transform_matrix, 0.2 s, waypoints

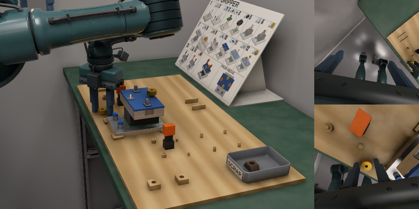R 413 -156 25, 0 1 -100, 17 -99 -1, 36. L 489 169 255, 0 0 -100, 0 -100 0, 110. Base. Camera -336 -853 484, 75 52 -40, 57 -82 1
right matrix: 0.986 0.167 0.000 0.413 0.167 -0.986 0.007 -0.156 0.002 -0.007 -1.000 0.025; gripper: 0.036
left matrix: 1.000 0.002 0.000 0.489 0.002 -1.000 0.000 0.169 0.000 0.000 -1.000 0.255; gripper: 0.110
base: 0.000 0.000 0.000

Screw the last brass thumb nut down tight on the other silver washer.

right gripper: 0.019
